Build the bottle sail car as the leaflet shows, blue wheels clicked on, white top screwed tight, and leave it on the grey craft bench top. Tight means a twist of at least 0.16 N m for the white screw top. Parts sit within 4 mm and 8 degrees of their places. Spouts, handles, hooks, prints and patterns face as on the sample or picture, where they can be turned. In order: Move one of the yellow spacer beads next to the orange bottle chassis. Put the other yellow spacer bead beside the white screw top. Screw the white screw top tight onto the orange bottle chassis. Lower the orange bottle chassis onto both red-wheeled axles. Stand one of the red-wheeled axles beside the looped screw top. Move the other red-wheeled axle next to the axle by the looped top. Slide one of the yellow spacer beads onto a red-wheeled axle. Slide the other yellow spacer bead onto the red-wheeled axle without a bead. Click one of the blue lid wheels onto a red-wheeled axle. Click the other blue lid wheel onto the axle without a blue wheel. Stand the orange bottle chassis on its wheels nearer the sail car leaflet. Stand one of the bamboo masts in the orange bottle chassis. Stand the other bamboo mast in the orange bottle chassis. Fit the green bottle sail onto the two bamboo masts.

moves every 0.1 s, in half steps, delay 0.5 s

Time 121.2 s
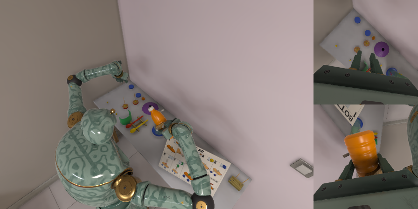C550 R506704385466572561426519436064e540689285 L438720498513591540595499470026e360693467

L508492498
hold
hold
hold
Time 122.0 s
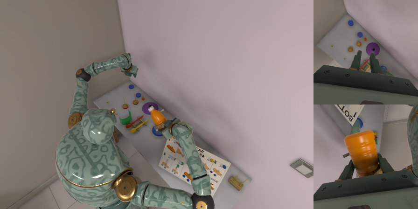C550 R506704385466572561426519436064e540689285 L454707496513590541595500470026e379681467

B501545501
B501550501
B502551501
B502548501
B501541501
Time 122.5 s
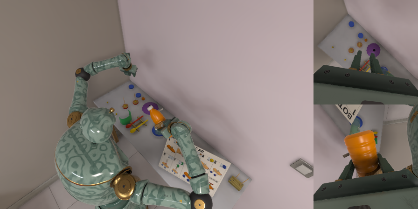C550 R505704387466571561426519436064e537689289 L452707498513590541595500470026e375681471

B500531501
B500519501
hold
hold
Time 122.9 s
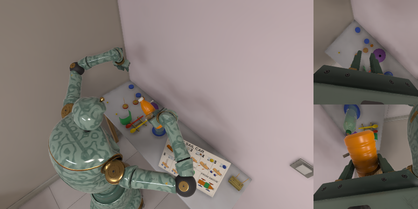C550 R490704405466572561426519435064e524689305 L437707516513590541595500470026e362681486

hold
hold
hold
hold
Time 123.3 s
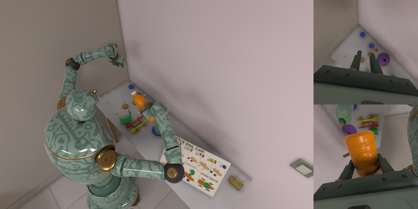C550 R480704416466572560427519435064e515689315 L427708527513591540596499471026e352681497

hold
R497504510502498497500 L502506501499494497500
R490510524506494494500 L503514507497486493500
R480520544508486491500 L505528515494474487500
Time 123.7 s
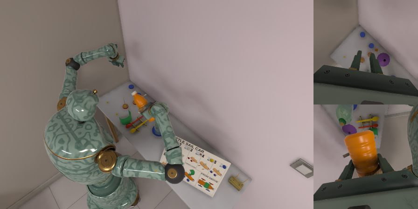C550 R481704415465572561426519435064e515689316 L427707526513590541596500471026e352681497

R475528564513482487500 L508540521492462483500
R469536582516478482500 L510552525490454478500
R466540591520476479500 L513558529490448475500
R462546594521474477500 L512562531490444475500
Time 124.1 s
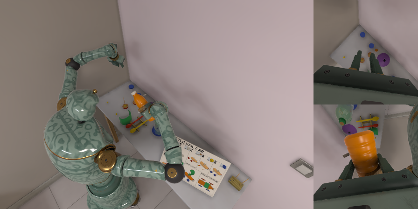C550 R480705416466572561427520435064e515689316 L427708526513590541596499472026e352681497

R462548594519476476500e497522590 L513562529490444475500
R463550595519476476500 L516562528489444472500
R463548595519476476500 L515562530489444472500
R462552594519476476500 L513566529488444474500
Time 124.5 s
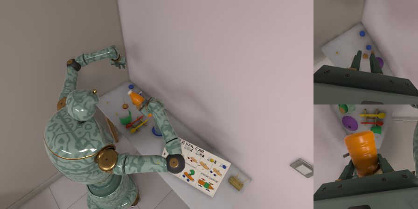C550 R475710429465570562438532428064e517691329 L429716531514591539599486497026e353685498

R466552591518476478500 L513566529490444475500
R464554590518476478500 L513566529490444475500
R464556590518476478500 L515566530489444472500
R464556590516478477500 L515566530489446472500
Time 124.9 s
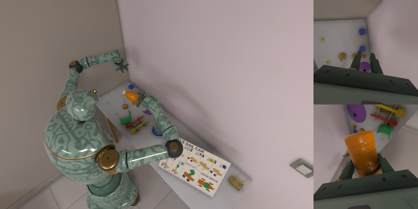C550 R468720449464568564459551424064e517697349 L432729537515592537587470539026e354690499

R466558591516478477500 L513566529490446475500e518522501
R467558590516478477500 L512560526490450478500
R466560587516478477500 L510552522492458479500
R469560582515478476500 L507536516495470485500
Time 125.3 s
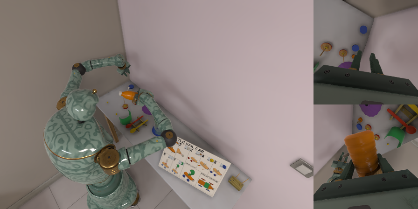C550 R460732469463565566482565426064e511706368 L435743544518592536557461572026e357696500

R471562574512480479500 L504522509496482491500
R477558556509486485500 L502508504499492495500
R486552538507492488500 L500502500
R493538519506496494500
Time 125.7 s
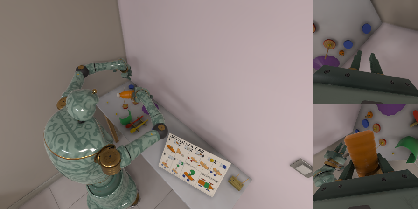C550 R453743486462564567503573431064e500716384 L438756549520591535522461589026e361701501

R499524506
R500512500e499500502
hold
hold
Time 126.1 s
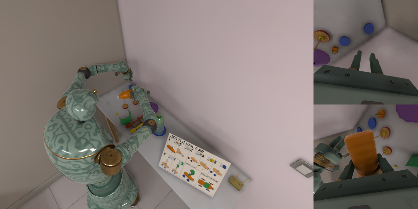C550 R446757504461564567525577441064e484724396 L440764553522591536499464593026e363704501

hold
R500498500
hold
R499500502501498498500
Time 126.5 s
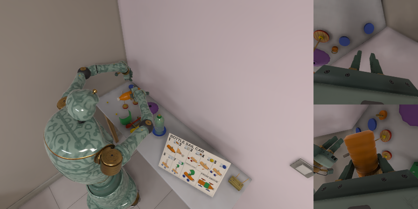C550 R445763507462563568528578444064e480727398 L440764553523591536499463593026e363704501

R498500503
R498502503
R499504502502500501500
R500506500
R498508499
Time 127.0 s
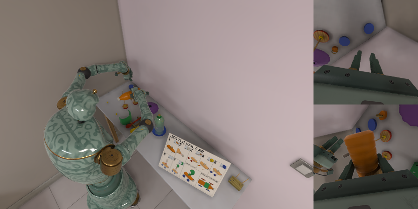C550 R445763507462563568528578444064e480726398 L440763553523591536499463593026e363704501

R498510499
R498512499
R499514497
R500516500
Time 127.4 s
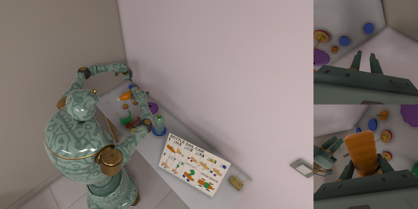C550 R445764508462563568529578444064e479727399 L440763553523591536499463593026e363704501

hold
hold
R501514498
hold
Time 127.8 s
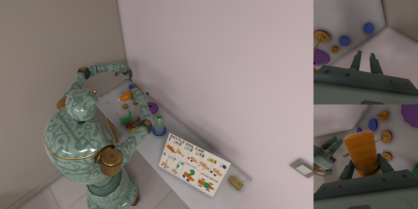C550 R445765508461561569529579446064e479728398 L440763553523591536499463593026e363704501

hold
R503508499
R503504499
R502496501
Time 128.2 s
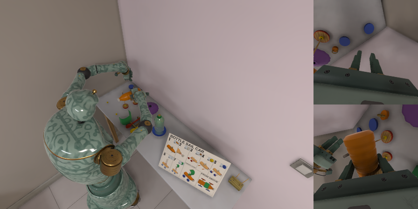C550 R445765508461560569529580447064e479729398 L439763553523591536499463593026e363704501

R503488499
R500484500
R498484499
hold
R501496498
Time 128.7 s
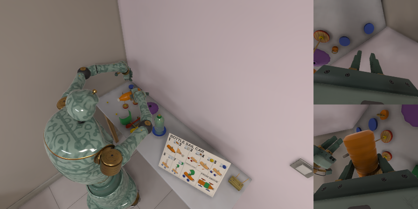C550 R445765508461561569529579446064e479728398 L439763553523591536499463593026e363704501

hold
hold
hold
L497502493494498499500
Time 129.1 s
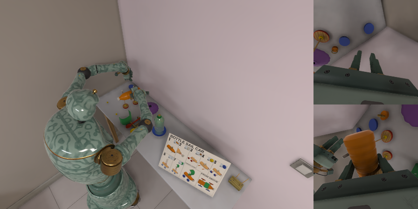C550 R445763508462563568529578445064e479727399 L440763553523591536499463593026e363704501

L494506487488496497500
L490512478476492493500
L488516469466490491500
L486520461456488487500
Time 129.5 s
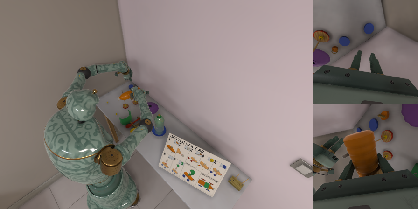C550 R445763508462563568529578445064e479726399 L440763553523591536499463593026e363704501

L485520456451486484500
L483518455449486480500
L484516457450486479500
L488510462454488479500
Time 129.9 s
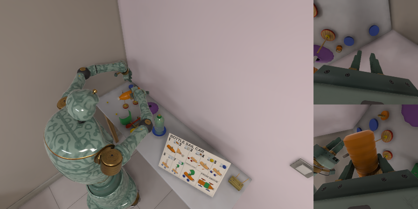C550 R445763508461562568529578445064e479726399 L439765550524593528495472596026e362705501

L489506468460490481500
L491504476472494485500
L492502486483496490500
L497500493
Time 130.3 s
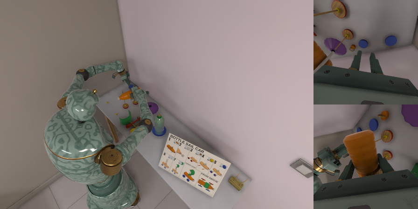C550 R445763508461563568529578445064e479726399 L435770541535593495484512598026e359709501

hold
hold
hold
hold
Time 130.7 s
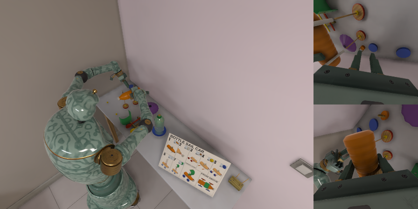C550 R445763508462563568529578445064e479726399 L433771535547584475481538591026e355714501

R498500499
R498500499499498497500
R497500501
R497500501502498497500
R498502499501498498500
R501504498
R500506500
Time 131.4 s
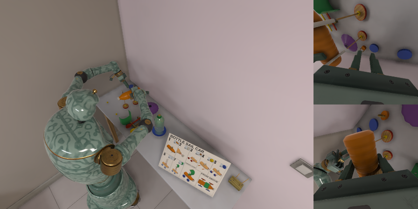C550 R445763508461563568529578445064e479726399 L433771535548583473481540590026e354714500

R498506499
R498504499501500498500
R499502497
R497500498
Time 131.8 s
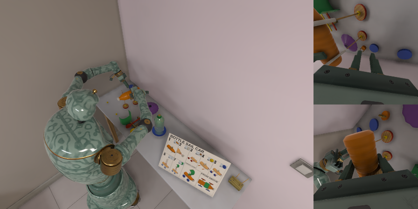C550 R445763508462563567532578445064e479726399 L433771535548583473481540590026e354714500

hold
R497498498
hold
hold
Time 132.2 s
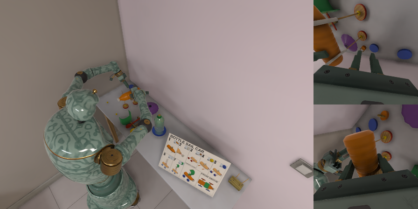C550 R445765508462563567532577445064e478727399 L433771535548583473481540590026e354714500

hold
R501500498499500502500
R501502498498500503500
R501504498497500505500
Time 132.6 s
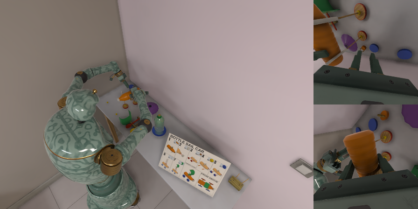C550 R444765508462563567532577445064e478727399 L433771535548583473481540590026e354714500

R501506498499500506500
R500506500499500506500
R500504500
R498500499499500502500
hold
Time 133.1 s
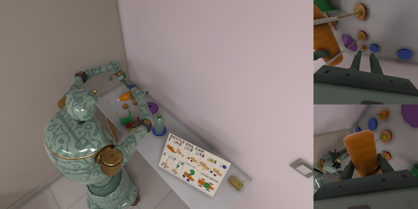C550 R444765508461563567531577445064e478727399 L433771535548583473481540590026e354714500

hold
R501504498
R501510498
R500520500499500502500
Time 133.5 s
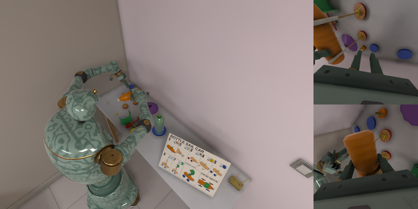C550 R445767508459563566529578444064e477729399 L433771535548583473481540590026e354714500

R498530499
R498540499499500502500
R501548498
R501552498
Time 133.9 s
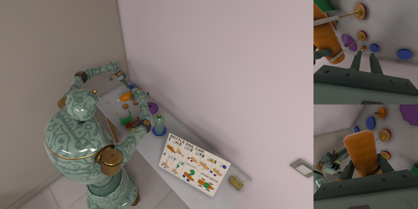C550 R445767508459563566528578444064e477729399 L433771535548583473481540590026e354714500

R498550499
R498548499
R498544499
R500532500
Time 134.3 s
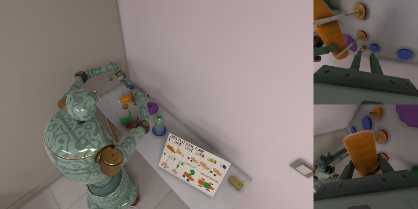C550 R445775508458563565527577443064e474732400 L433771535548583473481540590026e354714500

R500524500
R501514498
R499508497
hold
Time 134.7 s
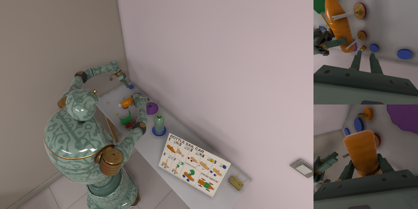C550 R445786508458563565527577443064e468737400 L433771535548583473481540590026e354714500

R500500500
hold
hold
R498500499
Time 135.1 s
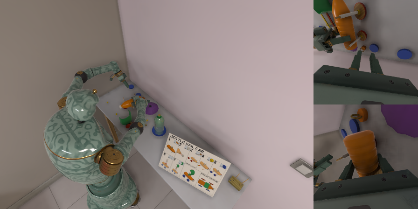C550 R445790508458563565527577443064e464738401 L433771535548583473481540590026e354714500

hold
R498502499
hold
hold
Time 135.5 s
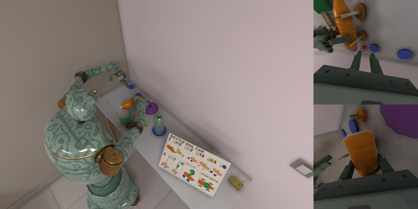C550 R445791508458563565527577443064e463738402 L433771535548583473481540590026e354714500

L496494491500506504500
L492488479499514509500e506484501
L484480465500524516500e510476503
L476474450500536523500e514472504
L471474436502546532500
L466476428504552535500
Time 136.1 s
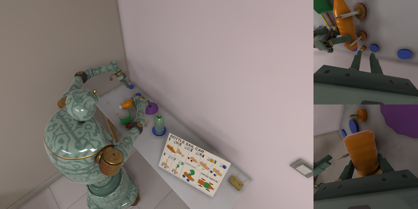C550 R445791508458563566527578443064e463738402 L433771535548583473481540590026e354714500

L464484424507554535500
L463492426511556532500
L465504427515558530500
R501502498 L466512425518558528503
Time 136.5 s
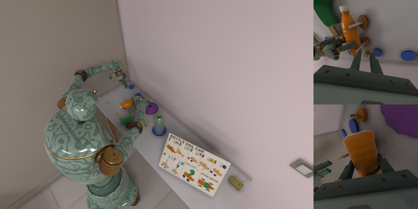C550 R445791508458563566527578443064e463738402 L430768528534588467492538592026e356710501

L466524425523556523500
L467532426527556517500
L469544427529556510500
L474556428530554504500
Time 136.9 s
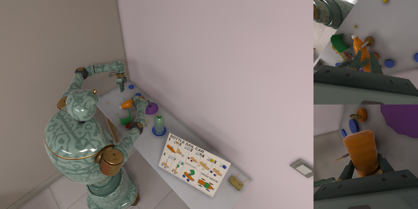C550 R445791508458563566527578443064e463739402 L423765513498594466519534592026e358705501

L477568434532550498500
L480576441527544493500
L482572456520532494500
L486564473513522494500
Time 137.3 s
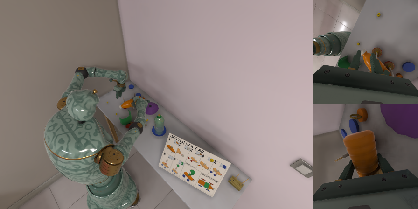C550 R445791508458562566527578444064e463739402 L416769497473596489551524583029e359704501

L491546488508512495500
L494528499
L498512503
L499502502500500500500
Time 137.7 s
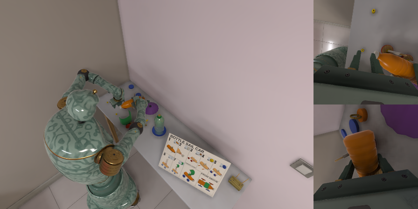C550 R445791508458562566527578444064e463739402 L411783483475594521578507562029e362710501

hold
hold
L500508500
L501518503
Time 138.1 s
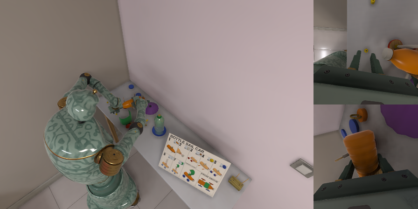C550 R445791508458563566527578443064e463739402 L408793480480593530584500554029e362717500

L500528504
L499536506501500498500
L497536510
L495530509
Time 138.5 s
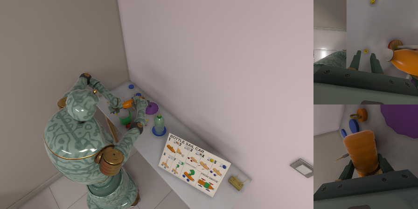C550 R445791508458562566527578444064e463739402 L408794480480593530584500554029e362718500

L496520507
L496512502
hold
hold
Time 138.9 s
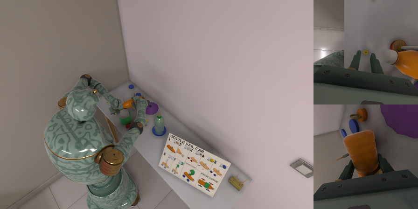C550 R445791508458563566527578443064e463739402 L408799481480593530584500554029e362721500

L500500500
L500500500500500500484
hold
hold
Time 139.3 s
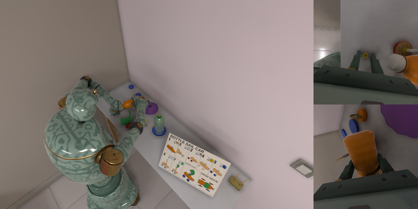C550 R445791508458563566527578444064e463739402 L407805483481593530584500554029e361724499

L500500500500500500497
hold
hold
L500492500
L500484500
